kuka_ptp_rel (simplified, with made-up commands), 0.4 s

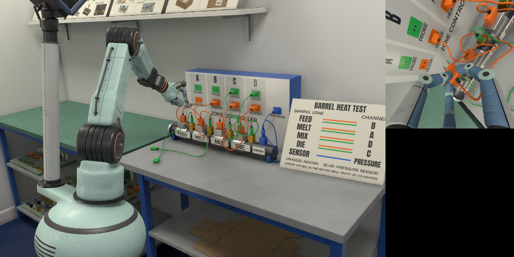R joints -33 25 93 -79 37 -80, 618 242 1015, 77 -15 -62, -62 8 -78, 15, tips 0 -1 143, 22 10 145, -19 10 146. Torso joints 215. Base. Camera -675 -977 1443, 70 65 -30, 66 -75 -7

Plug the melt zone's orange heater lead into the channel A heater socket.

PTP_REL {A1 0.42, A2 10.04, A3 -14.40, A4 -3.11, A5 -4.31, A6 -4.63}
GRIP(0.3)
